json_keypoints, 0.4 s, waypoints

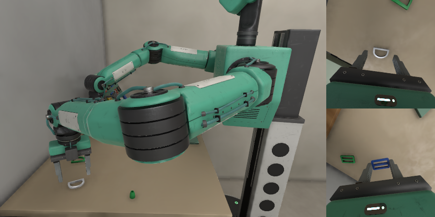R 651 97 68, 1 0 -100, -89 46 -1, 48. L 607 372 40, 0 0 -100, -81 -59 0, 71. Base. Camera 256 856 453, 13 -94 -33, -99 -15 2
{"right": {"points": [650.1, 96.5, 187.8, 681.5, 81.6, 68.1, 621.1, 112.7, 67.6]}, "left": {"points": [607.0, 372.1, 160.3, 570.2, 344.9, 40.3, 643.7, 399.1, 40.2]}, "base": [0.0, 0.0, 0.000]}

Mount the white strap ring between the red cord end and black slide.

{"right": {"points": [529.5, 23.3, 193.6, 547.4, 0.9, 73.5, 512.1, 46.8, 73.6]}, "left": {"points": [607.2, 372.5, 160.0, 570.4, 345.3, 40.1, 643.9, 399.5, 40.0]}, "base": [0.1, 0.0, 0.000]}
